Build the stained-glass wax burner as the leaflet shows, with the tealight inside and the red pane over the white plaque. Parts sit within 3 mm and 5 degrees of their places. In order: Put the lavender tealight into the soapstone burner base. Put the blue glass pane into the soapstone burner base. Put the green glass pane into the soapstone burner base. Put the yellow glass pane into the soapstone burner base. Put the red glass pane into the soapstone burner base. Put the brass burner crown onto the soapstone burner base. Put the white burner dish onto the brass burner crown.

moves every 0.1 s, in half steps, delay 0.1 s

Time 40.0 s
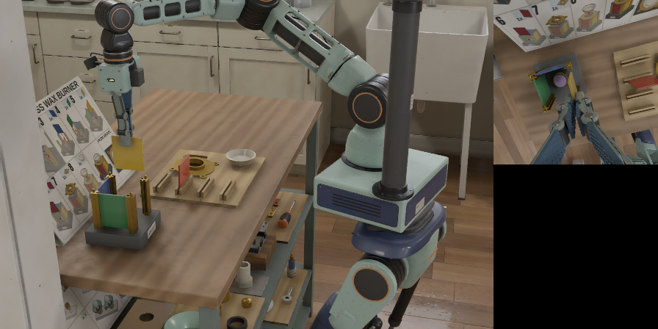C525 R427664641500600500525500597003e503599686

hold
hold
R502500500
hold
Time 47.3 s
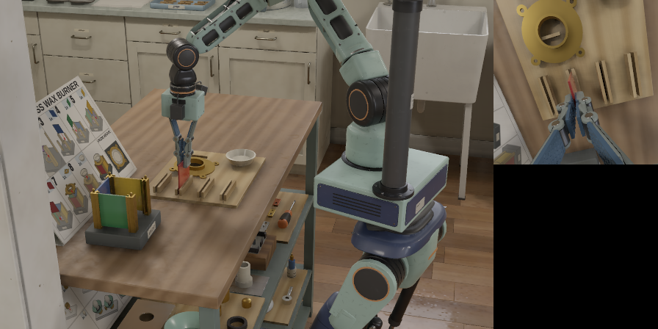C525 R455697685496600501596504473003e533585705

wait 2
R500476500
R500448500
R502414500e532470487
R499392494e535468483
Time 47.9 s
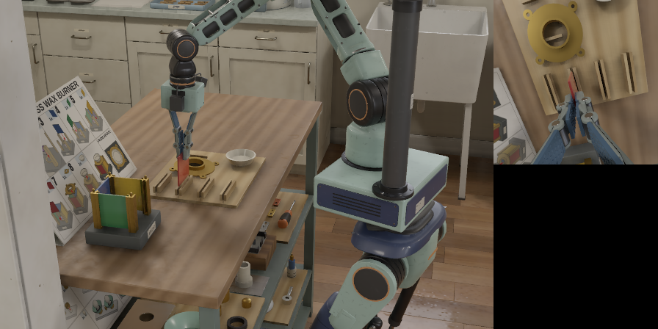C525 R456689685495600501596505473003e535582704

R491386477e523468471
R482398453e501476465
R469428421500498498500e472488461
R462460395499498496500e447502460
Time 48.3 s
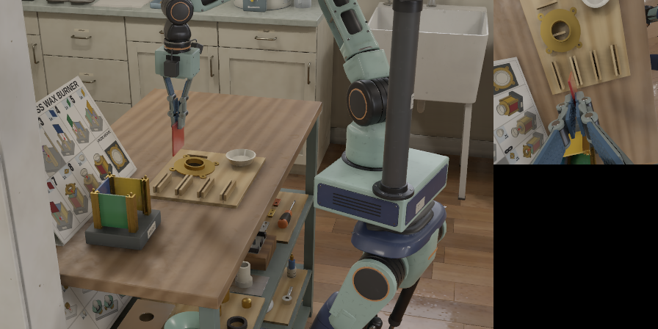C525 R453666678495600501596505473003e540576698

R456482386e434512458
R456492385500498498500e430518457
R458496384e430522455
R458496384498498498500
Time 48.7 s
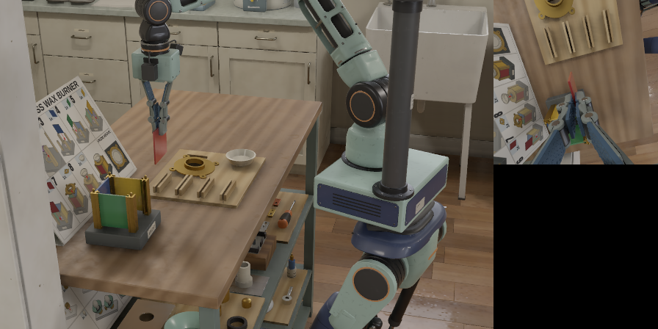C525 R444662652498600501597502474003e527578689

R460498396
R465500409498498500500
R477508437e463522469
R486516464
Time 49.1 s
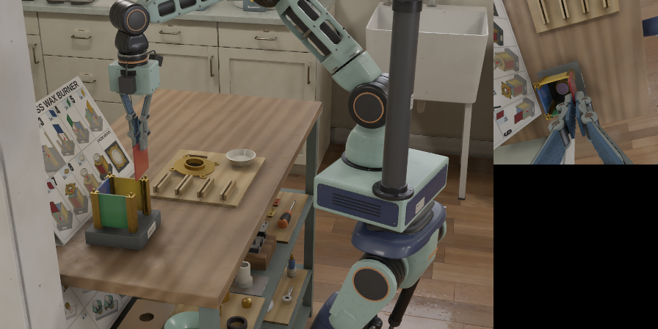C525 R436662631500600500597500476003e513583677

R495514487498498500500
R499508496
R500502500500500500500
hold
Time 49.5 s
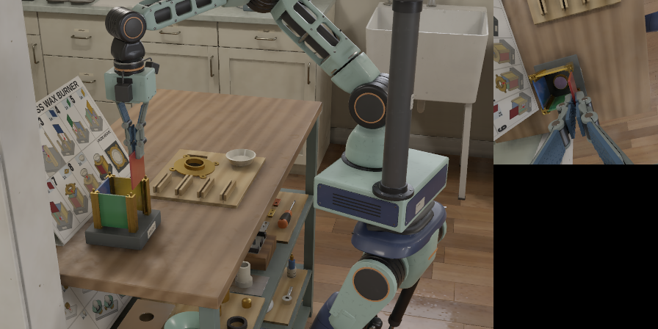C525 R435665628500600500597500476003e509586675

R500500500
hold
hold
R500504502
R498508502
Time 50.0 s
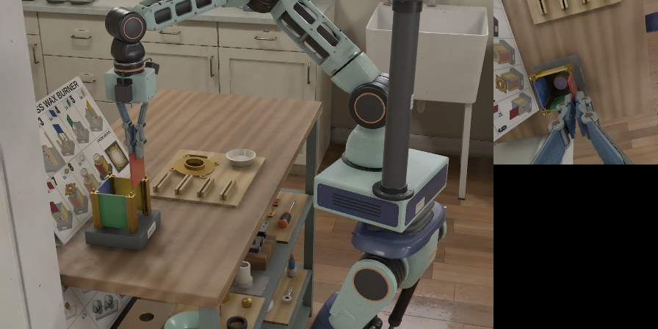C525 R435665628500600500597501476003e509586675

R498510502
R500510500
R500510500
R500512500
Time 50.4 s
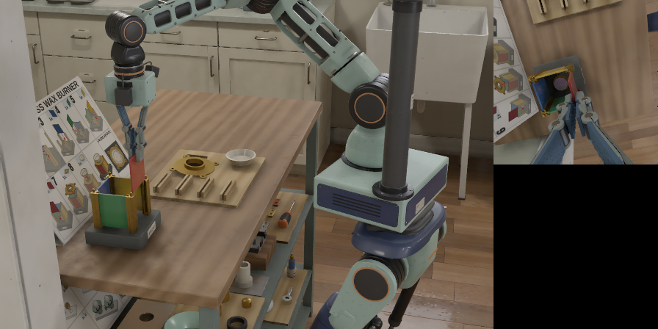C525 R435667628499600500597501476003e509587675

R500512500
R500510500
hold
R500502500
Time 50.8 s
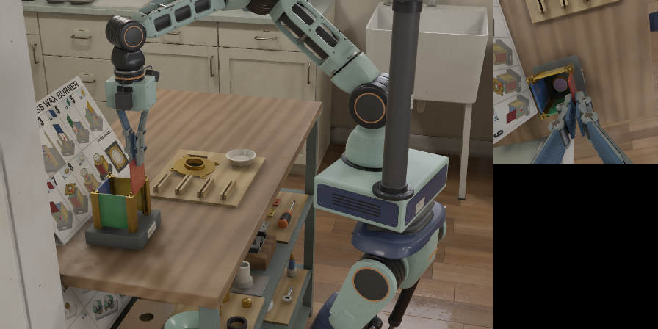C525 R435669628500600500597500476003e508587676

hold
hold
R500518500
R500540500
R500556500e486518511
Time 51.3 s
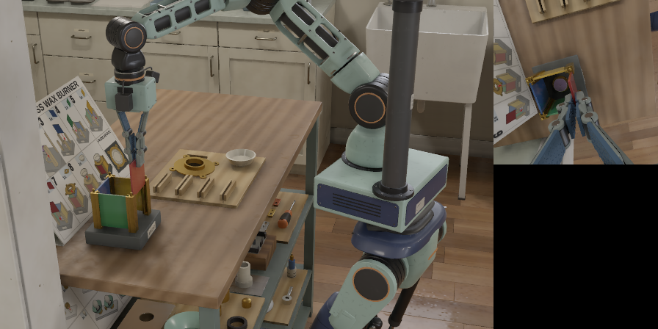C525 R435671628499600500597501476003e508588676

R500560500e484522513
R500558500
R500550500
R500534500
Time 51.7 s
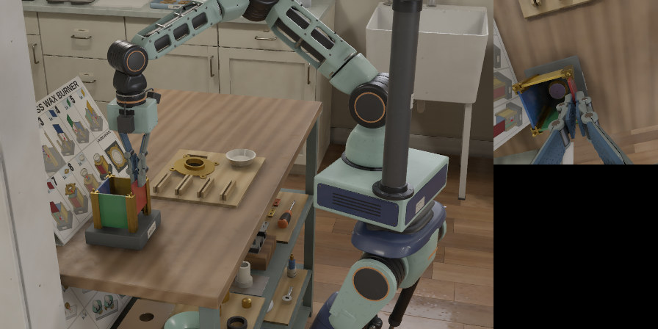C525 R435684628500600500597500476003e505592677

R500522500
R500510500
R500504500
hold
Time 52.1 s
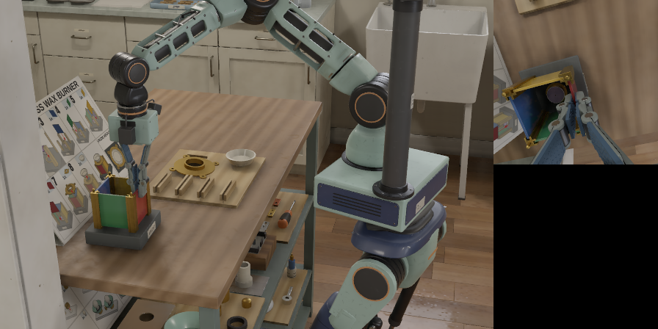C525 R435689628499600500597501476003e503593677

hold
R500500500
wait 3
R500500500500500500512
hold
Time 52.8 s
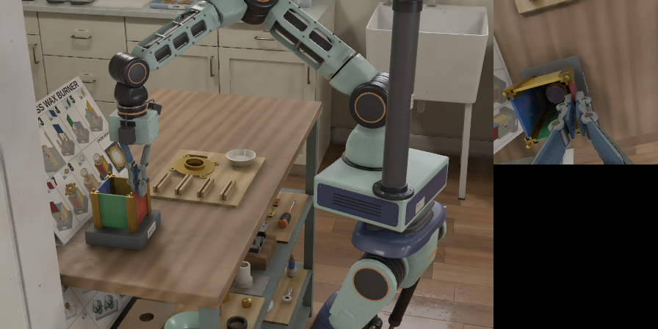C525 R435689628499600500597501476003e504593677

hold
hold
hold
hold
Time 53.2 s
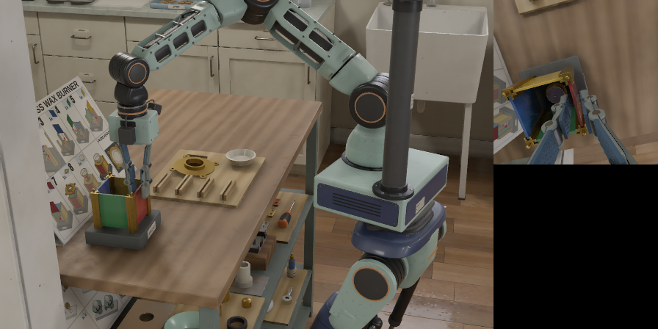C525 R435689628499600500597501476018e504593677

R500480500
R500458502500498500500
R506444517500492500500
R514446538500482500540
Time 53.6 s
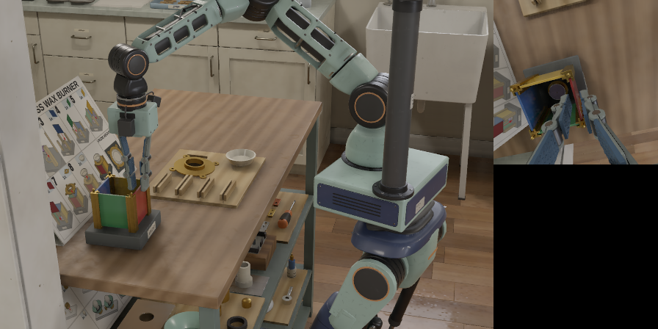C525 R435683628499600500597501478018e505591677

R524466569502468502540e540478547
R532492594504456501540e548486564
R534506605502452502540e553490569
R537510609502450502540e555494568
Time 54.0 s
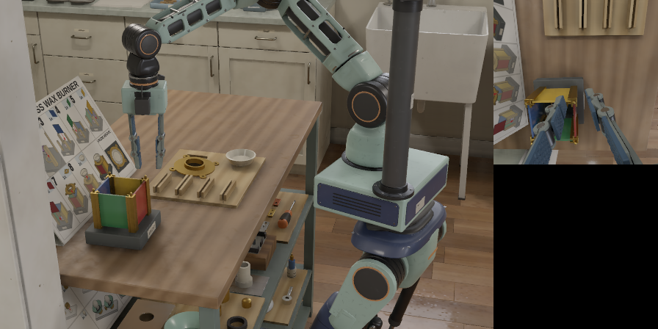C525 R440677645498600502600502504042e514586686

R539510608504448499531e556498566
R537510611504448499500e558502562
R537510609504448501500e560506561
R536510607504448501500e561510559
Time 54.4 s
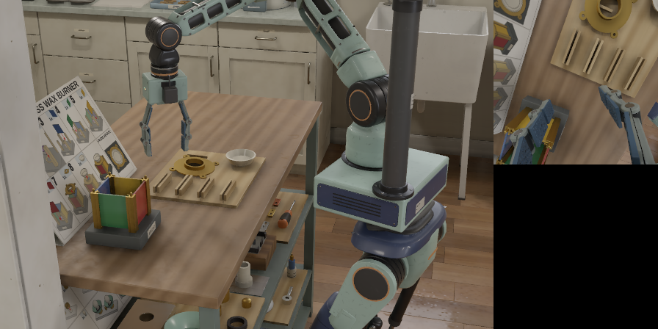C525 R448679669495600503591503542080e527585701

R537510609504448501500e563514557
R534510607504450501500e562518555
R537510609504448501500e562524553
R536516607504450501500e559528549
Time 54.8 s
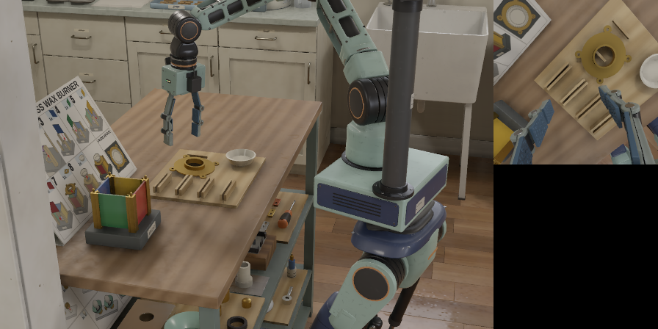C525 R456681693492600503567503574080e541588714

R530536594504456501500e544538544
R520558578504464501500e527544539
R508570547504478499500e504542530
R501572524502490500500
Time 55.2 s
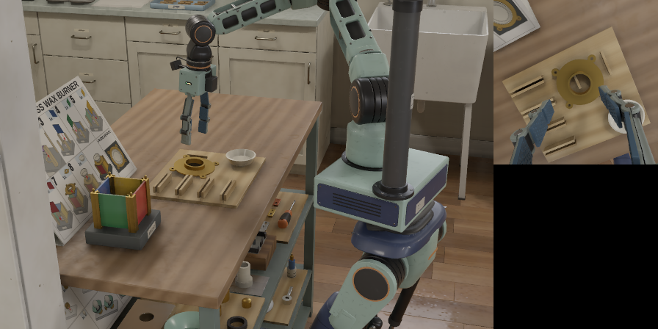C525 R462691713491600503541501591080e552597725

R495556507
R496534501
R498516500
hold
